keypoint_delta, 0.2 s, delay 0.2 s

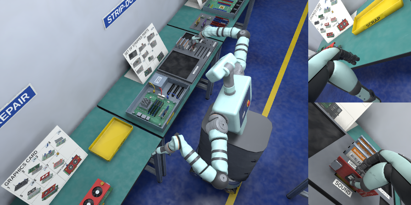R 254 1440 1660, -7 100 -1, -86 -5 52, 5, tips 13 30 105, 18 48 105, 4 48 105. L -40 1398 635, 0 100 0, 100 0 3, 81, tips 13 10 103, 18 -89 104, 3 -90 105. Base. Camera 1511, -5 80 59, 100 6 0

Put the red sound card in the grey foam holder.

R499507499497499503506500498t502513495i499491496m499495498 L500500500500500500500500500 B500500500
